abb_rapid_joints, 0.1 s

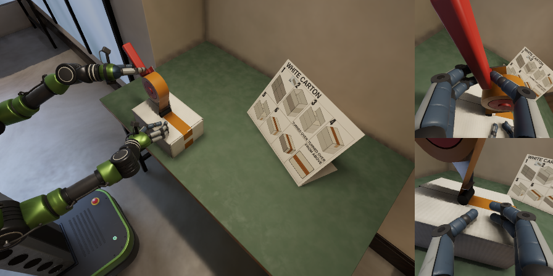R joints 1 -11 102 66 -57 8, 582 -114 120, 96 21 -19, 26 -92 29, 20, tips 0 -19 146, 12 18 147, -12 18 146. L joints -18 -5 119 40 -29 87, 616 55 274, 94 -2 -34, 14 -89 43, 18, tips 0 18 145, 12 -20 147, -12 -14 145. Torso joints 629. Base. Camera 358 -689 855, 36 46 -81, 78 -62 0
T_ROB_R: MoveAbsJ [1.1,-11.3,102.2,65.7,-56.7,8.5], vmax, fine, tool0;
T_ROB_R: g_MoveTo 20.0;
T_ROB_R: Set_thumb [0.0,-19.2,145.5];
T_ROB_R: Set_index [11.5,17.9,146.6];
T_ROB_R: Set_middle [-11.5,18.0,146.3];
T_ROB_L: MoveAbsJ [-17.5,-5.1,119.3,40.1,-29.2,87.5], vmax, fine, tool0;
T_ROB_L: g_MoveTo 17.6;
T_ROB_L: Set_thumb [0.0,17.8,144.8];
T_ROB_L: Set_index [11.5,-20.2,147.1];
T_ROB_L: Set_middle [-11.5,-13.7,145.4];
Set_torso [628.9];
Set_base [0.0,0.0,0.0];

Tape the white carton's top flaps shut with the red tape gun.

T_ROB_R: MoveAbsJ [1.3,-11.3,101.5,65.3,-56.7,7.4], vmax, fine, tool0;
T_ROB_R: g_MoveTo 20.9;
T_ROB_R: Set_thumb [0.0,-19.4,145.6];
T_ROB_R: Set_index [11.5,18.4,146.6];
T_ROB_R: Set_middle [-11.5,18.4,146.8];
T_ROB_L: MoveAbsJ [-13.9,-6.6,120.1,45.8,-30.7,82.5], vmax, fine, tool0;
T_ROB_L: g_MoveTo 2.5;
T_ROB_L: Set_thumb [0.0,-1.8,136.7];
T_ROB_L: Set_index [11.5,7.0,133.5];
T_ROB_L: Set_middle [-11.5,-2.7,141.3];
Set_base [0.0,0.1,0.0];
